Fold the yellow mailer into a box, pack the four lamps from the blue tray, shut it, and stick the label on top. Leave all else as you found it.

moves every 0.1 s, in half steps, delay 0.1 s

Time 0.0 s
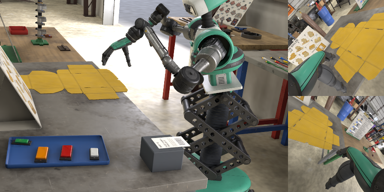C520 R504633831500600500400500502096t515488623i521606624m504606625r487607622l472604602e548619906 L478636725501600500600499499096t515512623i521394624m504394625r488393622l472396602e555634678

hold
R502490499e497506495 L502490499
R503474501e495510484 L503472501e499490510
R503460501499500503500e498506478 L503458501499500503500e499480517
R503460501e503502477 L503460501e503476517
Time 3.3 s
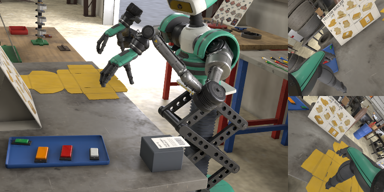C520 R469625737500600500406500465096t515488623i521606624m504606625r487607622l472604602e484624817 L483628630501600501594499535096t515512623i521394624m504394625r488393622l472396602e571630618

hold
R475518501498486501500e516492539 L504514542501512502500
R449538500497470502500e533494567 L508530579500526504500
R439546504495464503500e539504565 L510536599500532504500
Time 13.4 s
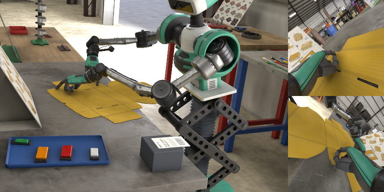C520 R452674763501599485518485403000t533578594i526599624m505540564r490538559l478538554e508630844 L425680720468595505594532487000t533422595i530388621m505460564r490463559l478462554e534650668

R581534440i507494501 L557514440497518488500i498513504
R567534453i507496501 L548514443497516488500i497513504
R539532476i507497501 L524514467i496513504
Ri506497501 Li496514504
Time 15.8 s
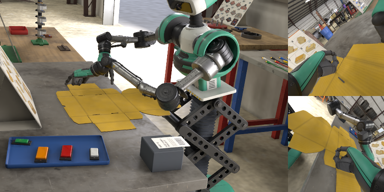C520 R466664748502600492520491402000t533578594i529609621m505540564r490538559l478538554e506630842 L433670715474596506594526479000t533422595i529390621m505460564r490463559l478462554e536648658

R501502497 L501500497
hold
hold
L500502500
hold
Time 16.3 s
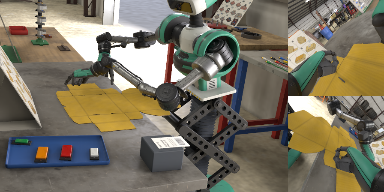C520 R466665748502600492520491402000t533578594i529609621m505540564r490538559l478538554e506630841 L433670715474596506594526479000t533422595i529390621m505460564r490463559l478462554e536648658

hold
Rt500493508i498500500
Rt497472525i494499502m500501503r500500501l500500501
Rt491443531i491497502m501501505r500501503l501500502
Rt486428522i491496502m501503508r500502506l501501503
Rt485438507i492497501m501502506l501500502
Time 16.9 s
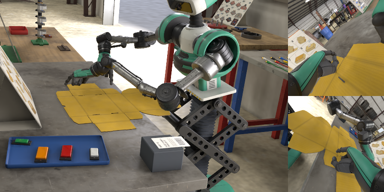C520 R466665748502600492520491402019t528540623i521608623m506541568r490538560l478538555e506630841 L433670715474596506594526479000t533422595i529390621m505460564r490463559l478462554e536648658

Rt489460497m500502505l501500502
hold
Rt498493498r500501501
R502500499498498501500t500504501i500498501r500501502l500501502 L505500497500504500500
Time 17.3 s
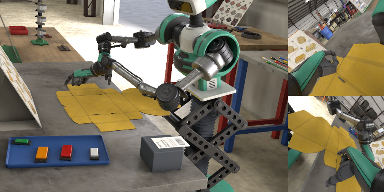C520 R466665748502600492520491402070t515489623i515605624m506543574r490540565l479538558e506630841 L433670715474596506594526479000t533422595i529390621m505460564r490463559l478462554e536648658

R500508493495488499500t500511501i500492501 L524500481500516500500
R500516484489478497500t500511501i500488501r500500501 L545500462499528498500
R500520477486474497500t500510499i500488500 L556500453499534498500
R501520478488474496500t500509495i500488491 L556500453499536498500
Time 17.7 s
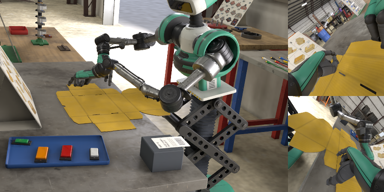C520 R466667746504599486531486406054t515499625i515595625m506543574r490540566l479539560e504635837 L440670710476597508590526466000t533422595i529390621m505460564r490463559l478462554e542648648

R500512488493484497500t500511488i500487484 L557502454498536497500
R500504496497494499500t501512484i501489484 L557502454498538497500
Rt501509487i501492491 L557500454499538498500
Ri500496497 L557500454499536498500
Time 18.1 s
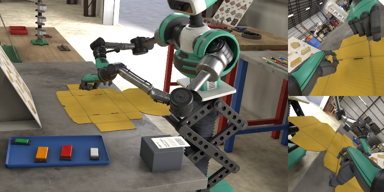C520 R466669743508598482540481410031t516514611i516578609m506543574r490540566l479539560e503638834 L452670700480597513578524443000t533422595i529390621m505460564r490463559l478462554e552645636

Rt500503497i500497499 L557502454500536496500
Rt500502499i500499500 L556502453500538496500
Rt500504499i500497499m500500499r500500499l500500499 L556500453498538497500
Rt500501500i500499500m500501500l501500500 L557502454498536497500
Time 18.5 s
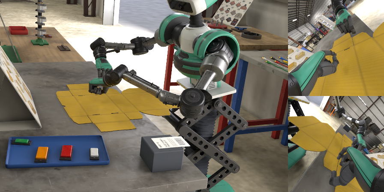C520 R466669743507598482540481410025t516518606i516575608m506543574r490540566l479539560e503638835 L464671690485597517561523424000t533422595i529390621m505460564r490463559l478462554e560642628

Ri500501500l501500500 L557502454498536497500
Ri500501500l500500501 L553500456500534496500
L533500473501522497500
L513500490
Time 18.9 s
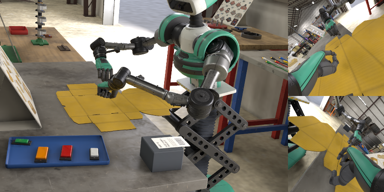C520 R466669743507598482540481410025t516519606i516574607m506544574r490540566l479539560e503638835 L475671681490598519541521411000t533422595i529390621m505460564r490463559l478462554e566640625

L502500499499504498500
L500500500
hold
hold
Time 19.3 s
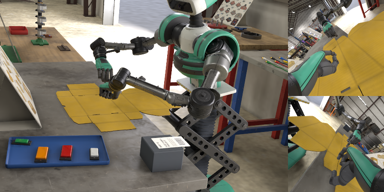C520 R466669743507598482540481410025t516519607i516574607m506544574r490540566l479539560e503638835 L476671681491598519539521410000t533422595i529390621m505460564r490463559l478462554e565640625

hold
R501498502
R499498503
hold
hold
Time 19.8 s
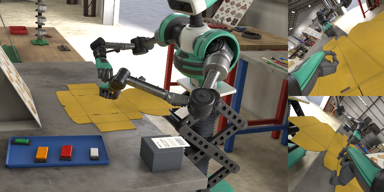C520 R466669743507598482540481410025t516519607i516574607m506544574r490540566l479539560e503638835 L476671681492598519539521410000t533422595i529390621m505460564r490463559l478462554e565640625

hold
R504516500 L505520501500498500500e510500497
R507534500500502500500 L510542501e515506498
R505536501 L509546499
R503524501 L505538497
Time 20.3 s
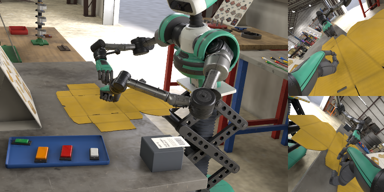C520 R467674743507598482539481410025t516519607i516574607m506544574r490540566l479539560e505639835 L477676681492598519540521411000t533422595i529390621m505460564r490463559l478462554e567641625

R502512499 L502536496
L503542498
L503538501i500505502
L499532503i499511505
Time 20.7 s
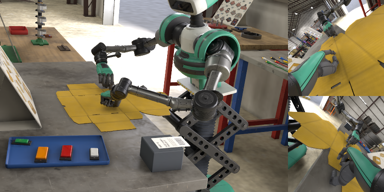C520 R468676743507598482539481410025t516519606i516574607m506544574r490540566l479539560e505639835 L478680680489597523540525412000t533422595i529380616m505460564r490463559l478462554e569643625

L500528504i499514507
Li499516507
Li499517508
Li499517508
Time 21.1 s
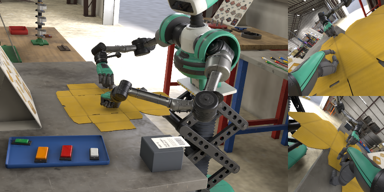C520 R468676743507598483539481410025t516519606i516574607m506544574r490540566l479539560e505639835 L477680680489596524539527412000t533422594i530380617m505460564r490463559l478462554e569643626

R497502499 Li499519508
R500502493 Lt499501501
R502502485 Li499518507
R505500481t501500500 Li498520508
R505500481 Li498519507
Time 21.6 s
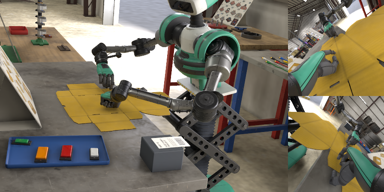C520 R468676741507598483539481410025t516519606i516574607m506544574r490540566l479539560e504640834 L477680680489596525540527412000t532422595i530381617m505460564r490463559l478462554e569643626

R503500486 Lt501500500i498521507
Li498522508
Rt500503499 Li498523507
Rt500504499 Li498524507
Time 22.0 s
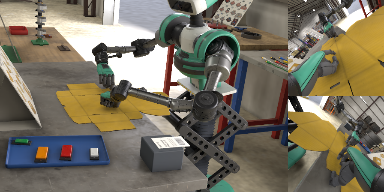C520 R469675740507598483539482410028t517516607i516574607m506544574r490540566l479539560e504640833 L477680681489596525539528412000t533422595i530384618m505460564r490463559l478462554e569643626

R498500497500500500500 Li497525507
R500496496t501505498 Li497525507
R503490489499500498500 Li497526507
R504484488t501505498 Li498526508
R504482488t500506497 Li498527508
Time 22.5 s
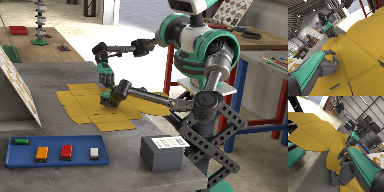C520 R469673740507598483539482410027t518517607i516574607m506544574r490540566l479539560e503640833 L477680681489596525539527412000t533422595i529386619m505460564r490463559l478462554e569643626

R504478488499498498500
R505474485 Li497529508
R507472480t500506497 Li497530507
R509474476 Li496531507
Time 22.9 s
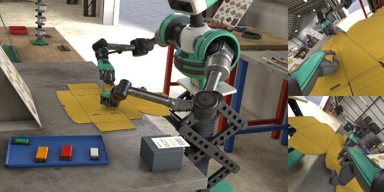C520 R469668739507598483539481410025t518519606i516574607m506544574r490540566l479539560e502639832 L477679681488596525539528412000t533422595i529387620m505460564r490463559l478462554e569643626

R510478471 Li496532507
R513484467t500503499
R515492463
R516500460498500497500t500501500
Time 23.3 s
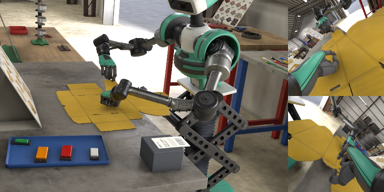C520 R471662735506598483539481410021t518523604i516574607m506544574r490540566l479539560e499639830 L477679681488596525539528412000t533422595i528388620m505460564r490463559l478462554e569643626

R523508444491500493500t500499501
R530516429485498490500
R530530421481498488500t500495503 Li498532506
R526544426476500487500t501490505
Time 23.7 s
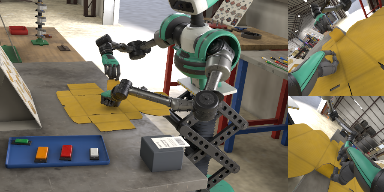C520 R477662721511596474539472412021t517523604i516574607m506544574r490540566l479539560e499645823 L477679681488596525540528413000t533422595i528387620m505460564r490463559l478462554e569643626

R522538440471502487500t500495503
R518546456471502487500t499496502
R510536473481500492500
hold
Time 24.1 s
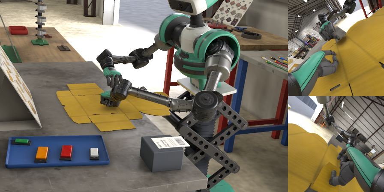C520 R482670711519589457535454419027t517517607i516574607m506544574r490540566l479539560e504654819 L477679681488596525540528412000t533422595i529388620m505460564r490463559l478462554e569643626

hold
Rt500501499
Li497533506
Rt501502499
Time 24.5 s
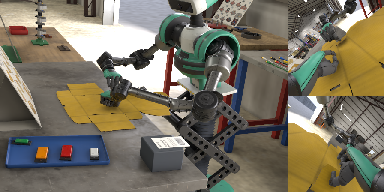C520 R482670711518588457535453419027t517517607i516574607m506544574r490540566l479539560e504654819 L477679681488596525540528412000t533422595i529388620m505460564r490463559l478462554e569643626

R495504499t502502499
hold
R495504499t502501500
R496504498
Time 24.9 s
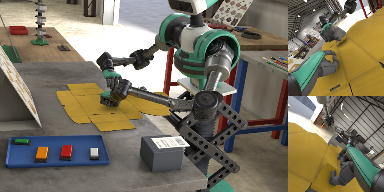C520 R481670711518589457535453419025t518519606i516574607m506544574r490540566l479539560e504654819 L477679681488596525540528412000t533422595i529388620m505460564r490463559l478462554e569643626

Rt502500500
hold
hold
R491474512511500503500
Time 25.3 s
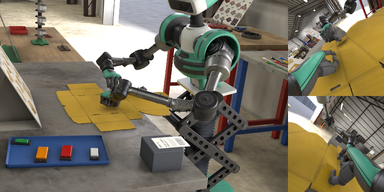C520 R481670711518589457536453419025t520519606i516574607m506544574r490540566l479539560e504654819 L477679681488596525540528412000t533422595i529388620m505460564r490463559l478462554e569643626

R484448528521500508500
R476438542525500511500t498500500
R474442550522500510500t497500500
R474440550519500508500t497500500e477450523
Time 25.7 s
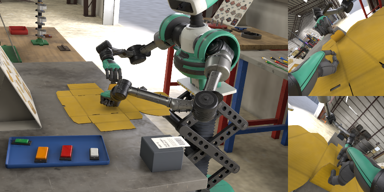C520 R477658720512595472538470413025t518519606i516574607m506544574r490540566l479539560e498645822 L477679681488596525540528412000t533422595i529388620m505460564r490463559l478462554e569643626

R472442547514500503500
R452476548508500502500
R429520549
R418540549503500501500 Li496533506
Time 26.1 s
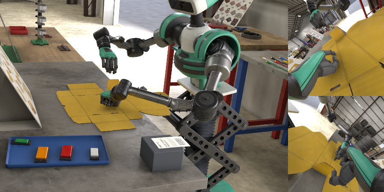C520 R468653731509597478539476411025t517519606i516574607m506544574r490540566l479539560e496638826 L477679681488596525540528413000t533422595i529388620m505460564r490463559l478462554e569643626

R418542549
R420540550504500500500
R420540550505500501500
R419540548
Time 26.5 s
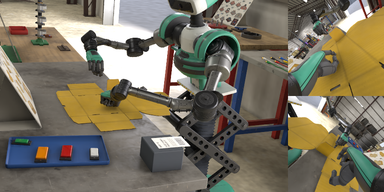C520 R451661743509598480539478410025t517519606i516574607m506544574r490540566l479539560e495638824 L477679681488596525539528412000t533422595i529388620m505460564r490463559l478462554e569643626

R419542548504500502500
R430544542504500502500
R443548534
R465548519503500501500
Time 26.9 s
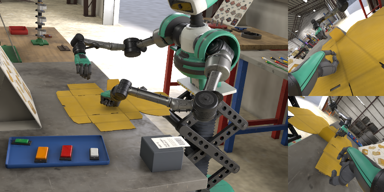C520 R436670753508598481539480410025t517519606i516574607m506544574r490540566l479539560e492638820 L477679681488596525539528412000t533422595i529388620m505460564r490463559l478462554e569643626

R484544505
R496530498
hold
Li497533506
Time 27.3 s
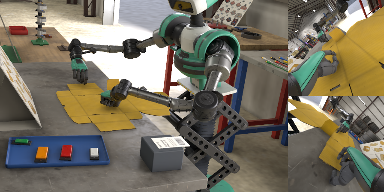C520 R435676754507598482539481410024t517520606i516574607m506544574r490540566l479539560e492639818 L477679681488596525539528412000t533422595i528388620m505460564r490463559l478462554e569643626

hold
Rt501499501
R497506499
R498504497
R501504490t500499501
R505504481
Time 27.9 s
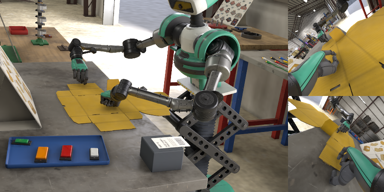C520 R435676753507598482539481410025t517519606i516574607m506544574r490540566l479539560e492639818 L477679681488596525539528412000t533422595i529388620m505460564r490463559l478462554e569643626

R507504477
R507502477
R504502484
hold
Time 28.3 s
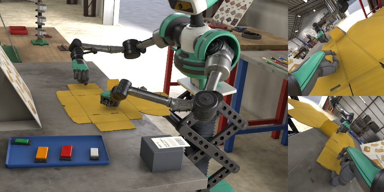C520 R436675750507598483539481410027t517517608i516574607m506544574r490540566l479539560e492639818 L477679681488596525539528412000t533422595i529389621m505460564r490463559l478462554e569643626

Rt500503499 Li497532506
hold
R498502497500500500500t500505498
R500496493
R505490485499500498500t500505498 Li497532506
R506484483
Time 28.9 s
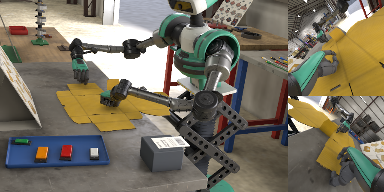C520 R436674750507598483539482410027t517517608i516574607m506544574r490540566l479539560e492639818 L477679681488596525539528412000t533422595i530389620m505460564r490463559l478462554e569643626

R506480483499498498500t500506497
R506476483 Li496531506
R508474481t500507496
R509472476t501507496
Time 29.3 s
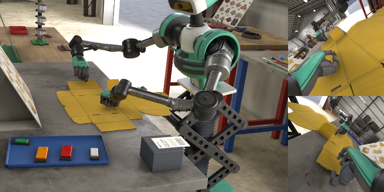C520 R436669749507598483539482410026t516518607i516574607m506544574r490540566l479539560e491638818 L477679681488596526539528412000t533422595i530389621m505460564r490463559l478462554e569643626

R511470472 Li496530506
R513474467t502505497
R514482461t503504498
R516490460t503502499
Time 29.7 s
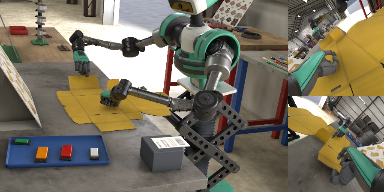C520 R438662745506598483539481410021t517523604i516574607m506544574r490540566l479539560e489637817 L477679681488596526539528412000t533422595i529389621m505460564r490463559l478462554e569643626

R519498458t503500500
R521506450498500497500t503498501
R525512441495500496500t503496502 Li496530506
R527518440494500494500t504495503
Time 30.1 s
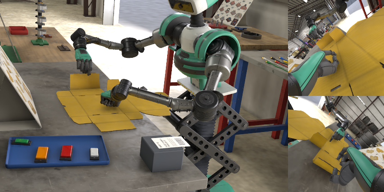C520 R442658736507598481539480410018t517526602i516574607m506544574r490540566l479539560e489638813 L477679681488596525539528412000t533422595i529389621m505460564r490463559l478462554e569643626

R525522445493498492500t504493504
R512514465t502494503
Rt500496502
R498502497
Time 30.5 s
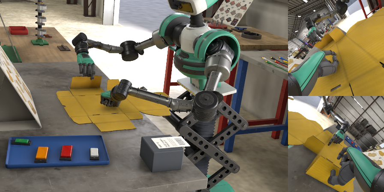C520 R446661729510597478539476411026t521518607i516574607m506544574r490540566l479539560e489640811 L477679681488596526539528412000t533422595i529389621m505460564r490463559l478462554e569643626

Rt499499501
hold
R493502504t499501500
R479502536504502502500t499502499
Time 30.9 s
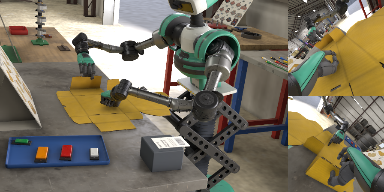C520 R446660729510597478539476411027t520517607i516574607m506544574r490540566l479539560e489640811 L477679681488596526539528412000t533422595i529389621m505460564r490463559l478462554e569643626

R466494567509502504500
R467468566508500502500t498502499 Li497531506
R475444540504502500500e488466514
R480462498504514500500t498501499e489476504
